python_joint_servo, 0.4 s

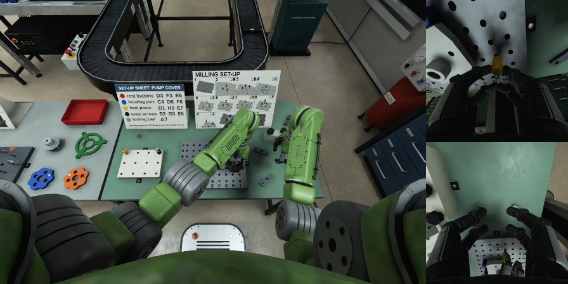R joints 16 -30 76 58 133 130 -61, 437 -298 121, 0 0 -100, -100 4 0, 34, tips 18 -25 147, 18 25 147, -18 25 146, -18 -26 146. L joints -39 13 48 27 136 135 -120, 398 -93 74, -32 11 -94, -33 -94 0, 13, tips 18 14 146, 18 -15 146, -18 -4 146, -18 7 146. Torso joints 837. Base. Head 0 60. Camera 100 -2 817, 50 0 -87, 0 -100 0
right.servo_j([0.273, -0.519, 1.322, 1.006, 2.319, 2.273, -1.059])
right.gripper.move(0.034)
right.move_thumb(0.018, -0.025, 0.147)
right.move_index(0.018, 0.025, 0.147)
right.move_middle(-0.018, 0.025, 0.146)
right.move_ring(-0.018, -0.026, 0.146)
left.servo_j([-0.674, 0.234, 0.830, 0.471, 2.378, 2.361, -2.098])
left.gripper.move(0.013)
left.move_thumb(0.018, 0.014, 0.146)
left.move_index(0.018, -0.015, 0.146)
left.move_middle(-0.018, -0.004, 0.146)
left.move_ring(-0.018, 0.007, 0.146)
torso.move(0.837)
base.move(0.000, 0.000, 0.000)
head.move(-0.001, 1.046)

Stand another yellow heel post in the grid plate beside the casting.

right.move_thumb(0.018, -0.026, 0.147)
right.move_index(0.018, 0.025, 0.146)
right.move_middle(-0.018, 0.026, 0.146)
left.servo_j([-0.672, 0.226, 0.837, 0.473, 2.374, 2.364, -2.103])
left.gripper.move(0.001)
left.move_thumb(0.018, 0.002, 0.140)
left.move_index(0.018, 0.005, 0.138)
left.move_middle(-0.018, 0.015, 0.135)
left.move_ring(-0.018, -0.012, 0.136)
head.move(-0.001, 1.045)
